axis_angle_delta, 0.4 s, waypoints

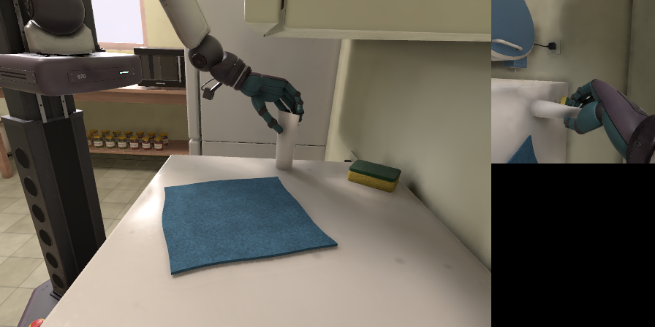R 589 154 951, 67 -22 -71, 37 93 7, 26, tips 15 25 125, 21 65 126, 4 67 126, -12 68 122, -27 69 109. Camera 814 -469 1135, -42 82 -39, 88 47 3

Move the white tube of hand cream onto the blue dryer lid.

position: 0.6 -0.3 -0.4; gripper: 0.0; thumb: 0.0 0.8 0.0; index: 0.0 -1.1 0.0; middle: 0.0 -0.9 0.0; ring: 0.0 -1.0 0.0; little: 0.0 -0.8 0.0
